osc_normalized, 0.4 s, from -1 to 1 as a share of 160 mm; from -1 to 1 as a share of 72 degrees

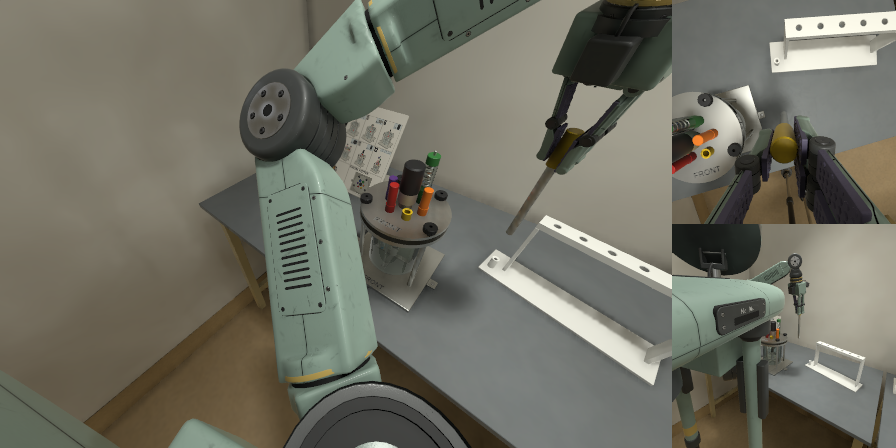R 621 -133 1189, 16 -13 -98, -56 -83 2, 18. Base. Head 22 45. Camera 232 30 1350, 66 26 -70, 37 -93 0

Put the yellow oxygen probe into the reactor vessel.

[-0.024, 0.582, 0.038, -0.002, -0.005, 0.077, 0.99, 0.000, 0.000, 0.000, 0.000, 0.000]
